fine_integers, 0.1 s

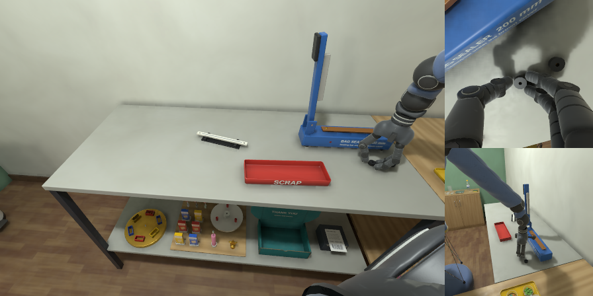R 413 -817 24, 3 4 -100, -89 -46 -4, 22, tips 0 -23 177, 15 22 178, -15 21 179. Camera 129 -45 590, 69 -32 -65, -42 -91 -1
41327,-81687,2389,-26423,16049,-12,2197,0,-2298,17710,1517,2151,17774,-1517,2148,17851

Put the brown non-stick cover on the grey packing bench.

41334,-81690,2428,-26425,16047,-19,4095,0,-3287,17608,1517,3052,17777,-1517,3096,17794
